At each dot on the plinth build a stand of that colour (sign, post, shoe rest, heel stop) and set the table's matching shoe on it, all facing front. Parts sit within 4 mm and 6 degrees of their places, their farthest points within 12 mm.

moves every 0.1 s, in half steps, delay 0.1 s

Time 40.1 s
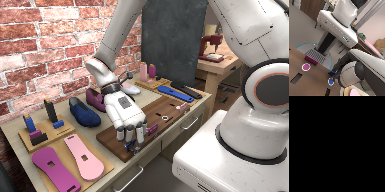C528 R488609365498600496569498428004t521553677i534578679m508580678r485561579l469560572e522466360

R502486498500496500500t501495500i500507500m500506500r500499502l500499502
R502466500500490500500t500490500i500512499m500511500r501496505l501497504
R494456501500470500500t500490499i500512499r501495507l501497508
R484458501500444500500t500493500r500498508l501499505
R467470499500430498500r500500506l501500503
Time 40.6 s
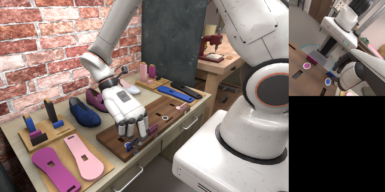C528 R487601365498600495584499446026t521543676i534591678m508591678r486556587l469556579e524464355

R455482501502428498500r500500503l501500502
R444492502502426498500r500500503l500500502
R436496503502426498500r500500503l500500502
R432502504502428500500l500500502
R427504505502426500500r500500502
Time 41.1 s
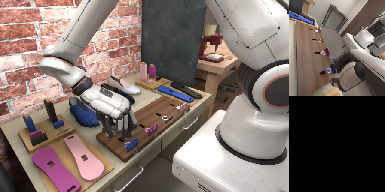C528 R471599365502600496599498511028t521541677i534591678m508591678r486557593l469557582e515468346

R425504507503424503500l501499502
R427502507503426503500
R425500509502426502500
R422500510501426504500
R422500510501426504500
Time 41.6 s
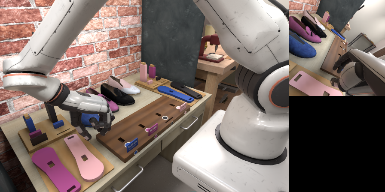C528 R450599368503600499568499573028t521541677i534591678m508591678r486557594l470556584e510472338

R423500508501428504500
R420498510499428504500
R418498509499426504500
R418498509499426506500
R416500509499426506500
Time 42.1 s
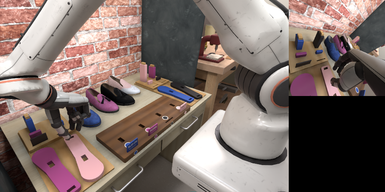C528 R428599371503600500506500600028t521541677i534591678m508591678r486557594l470556584e510471337

R416500509499428506500
R415500506499428506500
R419502505499430506500
R427502505499436506500
R440502504499448506500
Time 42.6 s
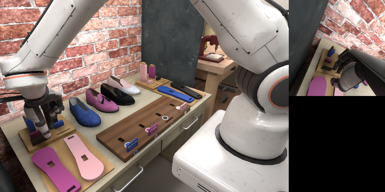C528 R405600373502600501444501583028t521541677i534591678m508591678r486557594l470556584e509473341

R456500503499462506500
R477498501499480506500
R492498500
R500498502499498504500
hold
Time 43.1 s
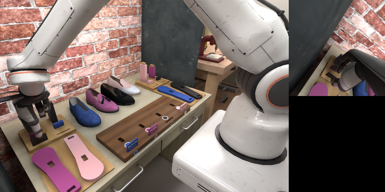C528 R398601373500600500429500571028t521541677i534591678m508591678r486557594l470556584e508474344

hold
hold
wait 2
R504496499
hold
hold
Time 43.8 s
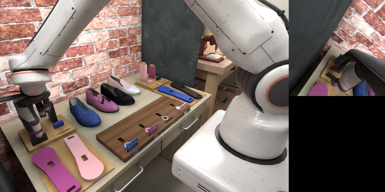C528 R399600373499600500429499571028t521541677i534591678m508591678r486557594l470556584e508474344

hold
R502516500498500500500t500505500i500497500m500497500
R500534502t500506500i500496500m500495500
R500538502t500506500
R502528500t500505500i500496500m501495500
R502514498t500505500i500496500m501495500
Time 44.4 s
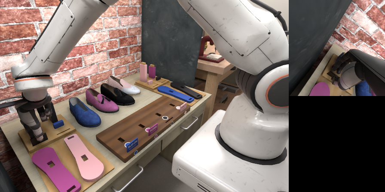C528 R398607373500600499429500571018t521548677i534587678m508586678r486557594l470556584e505478344

Rt500505500i500496500m500495500
Rt500505499i500496500m500495500
R504498501t500505500i500496500m500495500
Rt500504500i500496500m500495500
Rt500504500i499495500m500499500
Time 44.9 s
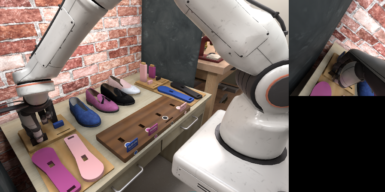C528 R398609373500600499429500570004t522555677i534581678m509579678r486557594l470556584e504478344

Rt500499499i500495500
Rt500501499i499500500m500498499
Rt501509497i499498499m499495498r500501498l500500499
Rt501518495i498495498m499492497r500500496l500500496
Rt502522493i498491497m499490496r500500496l501501496
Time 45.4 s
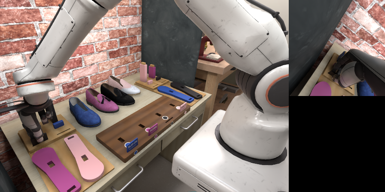C528 R398609373500600499429500571001t522556676i533579678m509578678r486557593l470556584e504478344

Rt502520493i498491496m499490495r500500496l501501496
R502494500m499489495r500500496l501501496
R502480500r499500496
R504466501500504500500r499501496l500501497
R518466504498518498500r500501496l500501497
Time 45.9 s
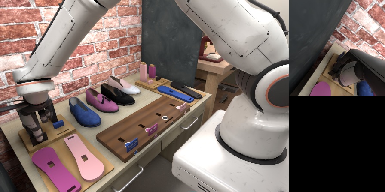C528 R398606373500600499429500571000t521558676i533578678m508578678r486557586l470557577e506476344

R535476509497534495500
R562486517497550495500t502518493r500501496l500501497
R585488522495562493500
R601490526495568493500
R606492529493568492500r499502499l500501499
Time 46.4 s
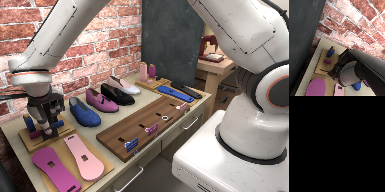C528 R414601377502600495465505594000t521557676i533578678m508577678r486558581l469559573e511471343

R608494529493568494500
R610494532493570494500
R610496532491570494500t501518494r500502499
R612496530491570496500
R612496530493568496500
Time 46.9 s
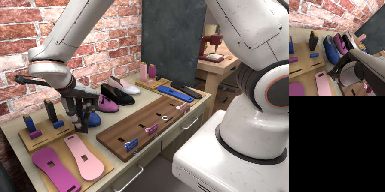C528 R442600384498599487529513595000t521557676i533578678m508577678r486561580l469560572e518465346

R612496530492570498500
R610496532492570500500
R612494530492572500500
R614494530492572500500
R615494528493570503500
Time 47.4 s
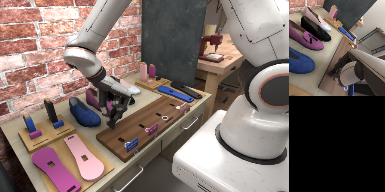C528 R471599392485598484580521556000t521557676i533578678m508577678r486561579l469560572e530459353

R613494528495568503500
R615496526495570503500
R611498526497570505500
R611502526497570505500
R612506524499570506500
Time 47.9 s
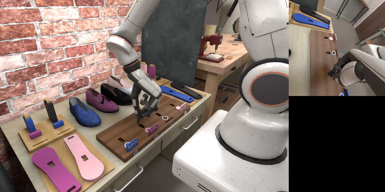C528 R500599399471596494596529495000t521557676i533578678m508577678r486561579l469560572e546454356

R608508523501568506500
R596510520501562504500
R582512517502554502500
R563512513502542502500
R543508509502528502500
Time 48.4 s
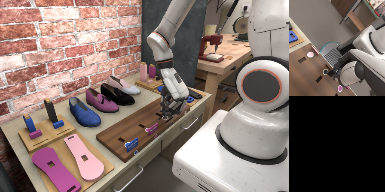C528 R526601406467593513575535444000t521557676i533578678m508577678r486561579l469560572e557451357

R522504505500516500500
hold
R500500498
hold
hold
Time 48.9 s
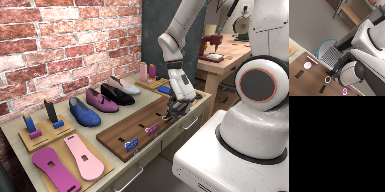C528 R530602407468593516569535436000t521557676i533578678m508577678r486561579l469560572e558451357

hold
hold
R500500502
hold
R500500500
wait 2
R502500500500498498500t500518493i499491497m500489494
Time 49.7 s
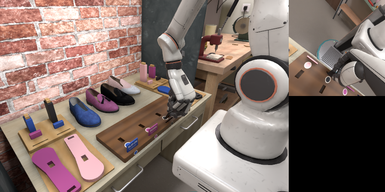C528 R530603407468593516569535436000t521557676i533578678m508577678r486561579l469560572e558451358

R502502500498496498500
R502506500499494496500
R504508501497494495500
R504506501498496498500
R504504499
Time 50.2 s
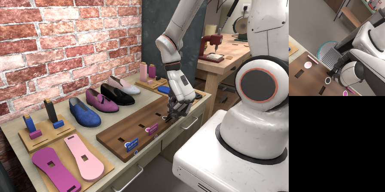C528 R531604407470594513573532439000t521557676i534578678m510577678r486561579l469560572e556452360

R505504495498498498500
R505504497
R502502502493500492500
R496500507487500485500
R489500512484500480500
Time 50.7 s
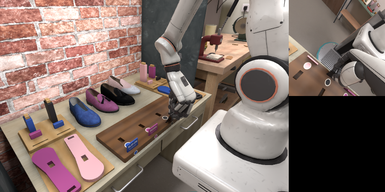C528 R532605407474596509574526439000t521557676i534578678m510577678r486561579l469560572e553454364

R489500514482500480500
R489502514484502480500
R490504510487502483500
R491508506491500484500
R491508502497500485500
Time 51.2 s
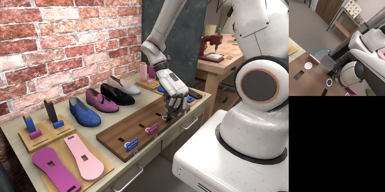C528 R529606409491599495576503436000t521557676i534578678m510577678r486561579l469560572e543462376

R492508500501500486500
R495508497504500489500
R495510495506500493500
R499508496505500497500
R500504498504500499500
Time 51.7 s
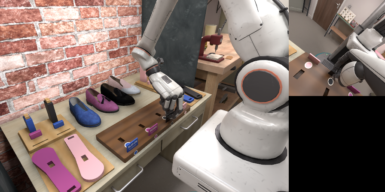C528 R528608409502600497576496436000t521557676i534578678m510577678r486561579l469560572e538465378

hold
hold
R502502500t500513496i499494498m499492497
R502504500t500505499i500498499m500497499
Rt500499500i500501500m500501500
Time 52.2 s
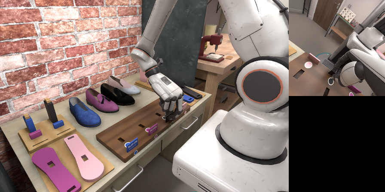C528 R528609409502600498576497435000t521557676i534578678m510577678r486561579l469560572e537465378

Rt500499500
Rt500499499i500502500m500502499
Rt500498500i500502500m500502500
Rt500494500i500506500m500507500r500499502l500499502
Rt501490500i500509500m500510500
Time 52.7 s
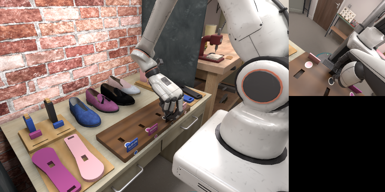C528 R528609409502600498576497436005t521554676i534581678m510580678r486561579l469560572e537465378

Ri500507500m499508500r500497508l501497507
Rr500498505l502496506
Rt500498500r500496506l501498507
Rr500497505l501499505
Rr500498504l500501504
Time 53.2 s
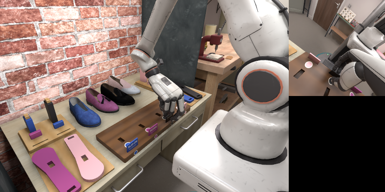C528 R528609409502600498576497436023t522544676i534589678m509589678r486556588l469555581e537465378

Rr500500503l501500503
Rr500501502
Rr500501502
Rr500501502
hold
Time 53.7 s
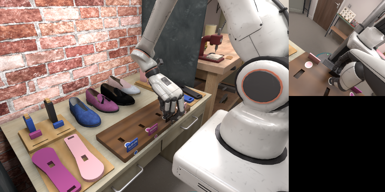C528 R528609409502600498576497436023t522544676i534589678m509589678r486556593l470555585e537465378

hold
hold
hold
hold
R502480500500498500500t500498500i500502500m500502500
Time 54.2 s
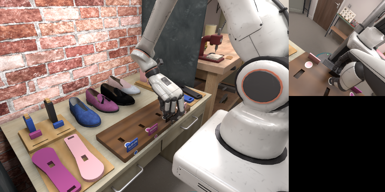C528 R528609409502600498576497436023t522544676i534589678m509589678r486557594l470555585e537465378

R501462504500492500500t500492500i500507500m500507500
R497456524500478500500t500487500i500513500m500513500
R494460548500464500500
R488458577500454500500m500506500
R483456601500450500500
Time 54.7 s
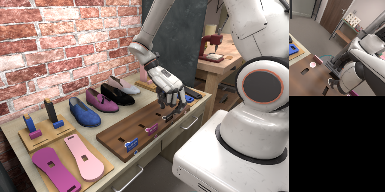C528 R527600416502600498588497452048t521532676i534602678m509602678r486557594l470555585e540462374

R480458614500448500500
R477464618502450500500
R473468619504452501500
R468472622504454501500
R464476621504456501500
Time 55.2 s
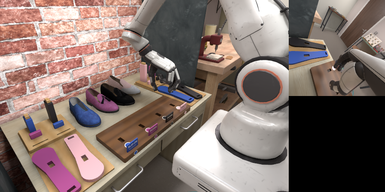C528 R521589447502600498600498496050t521531676i534602678m509602678r486557594l470555585e537466379

R462478623504458501500
R460476622504462501500
R462474623504464501500
R462472621503464503500
R462470619503464503500
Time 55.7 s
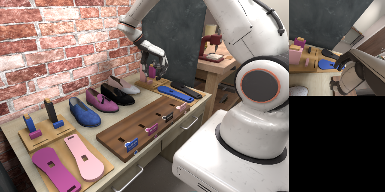C528 R510583480502600499595498532050t521531676i534602678m509602678r486557594l470555585e533477390

R462472621503460503500
R461476616503458505500
R463480607503458505500
R470484594503460503500
R477490569503468503500
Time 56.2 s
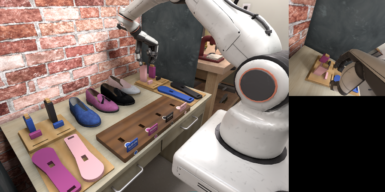C528 R500576511501600498577500564050t521531676i534602678m509602678r486557594l470555585e530491402

R484492546505478503500
R491494525505488503500
R496498507
hold
hold
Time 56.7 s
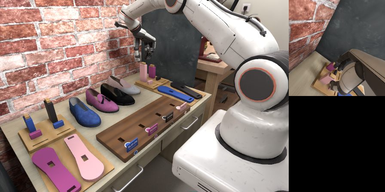C528 R497575520500600499567500574050t521531676i534602678m509602678r486557594l470555585e531494404

hold
hold
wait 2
R501498496
hold
hold
